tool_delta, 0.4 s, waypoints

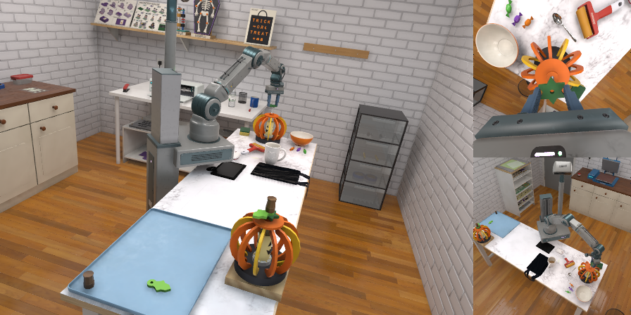R 284 496 2151, 1 100 0, -93 1 -38, 45. Base. Camera 738, 4 38 92, 99 -11 0

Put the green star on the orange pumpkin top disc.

R511501512500500500490 B500500500
